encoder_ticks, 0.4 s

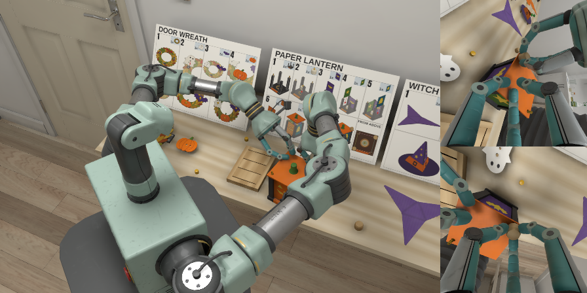R joints 93 -9 -104 57 -108 96 -81, 546 104 141, 0 -1 -100, 44 -90 1, 18, tips 0 -18 145, 15 9 145, -14 8 144. L joints 59 62 -74 102 -69 45 -73, 507 185 142, 25 -82 -52, 15 -50 85, 13, tips 0 15 147, 13 -7 147, -13 -7 147. Torso joints 386. Base. Camera -61 -661 1312, 25 62 -74, 89 -46 -8
3109,1945,865,2691,814,3140,1127,18,0,-18,145,15,9,145,-14,8,144,2716,2754,1212,3208,1260,2565,1216,13,0,15,147,13,-7,147,-13,-7,147,386,0,0,2048

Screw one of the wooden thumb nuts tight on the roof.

3084,1951,915,2690,749,3181,1809,14,0,7,130,-17,-10,119,16,-9,121,2712,2752,1208,3203,1258,2565,1214,25,0,15,147,17,-16,150,-17,-16,150,387,0,0,2048
